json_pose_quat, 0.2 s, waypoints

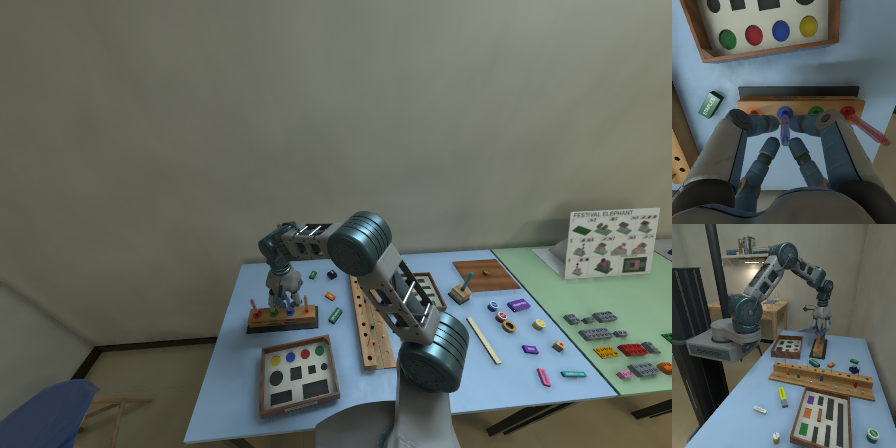R 491 287 887, 0 0 -100, 71 71 0, 25, tips 0 -22 157, 22 0 157, 0 22 157, -22 0 157. Base. Camera 26 157 1570, 79 -6 -61, -8 -100 0
{"arm": {"position": [0.491, 0.287, 0.887], "rotation": [0.000, -0.382, -0.924, 0.000], "gripper": 0.025, "thumb": [0.000, -0.022, 0.157], "index": [0.022, 0.000, 0.157], "middle": [0.000, 0.022, 0.157], "ring": [-0.022, 0.000, 0.157]}, "base": [0.000, 0.000, 0.000]}

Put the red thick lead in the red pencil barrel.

{"arm": {"position": [0.490, 0.284, 0.910], "gripper": 0.024}}
